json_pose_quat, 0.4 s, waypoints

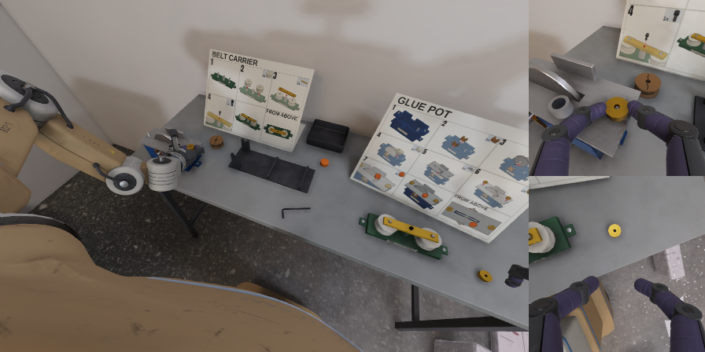R 338 -429 985, 20 -14 -97, -40 -91 5, 39, tips 0 -28 146, 0 28 146. L 450 462 935, 78 39 -49, 45 -89 0, 21, tips 0 19 146, 0 -18 146. Base. Head 23 53. Camera 85 29 1439, 56 23 -80, 39 -92 0
{"right": {"position": [0.338, -0.429, 0.985], "rotation": [0.049, 0.971, -0.203, 0.115], "gripper": 0.039, "thumb": [0.000, -0.028, 0.146], "index": [0.000, 0.028, 0.146]}, "left": {"position": [0.450, 0.462, 0.935], "rotation": [0.115, -0.841, -0.200, -0.490], "gripper": 0.021, "thumb": [0.000, 0.019, 0.146], "index": [0.000, -0.018, 0.146]}, "base": [0.000, 0.000, 0.000], "head": [0.399, 0.920]}

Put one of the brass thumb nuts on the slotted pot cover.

{"right": {"gripper": 0.040, "thumb": [0.000, -0.029, 0.146]}, "left": {"position": [0.449, 0.462, 0.935], "rotation": [0.115, -0.841, -0.200, -0.489], "gripper": 0.033, "thumb": [0.000, 0.026, 0.146], "index": [0.000, -0.026, 0.147]}}
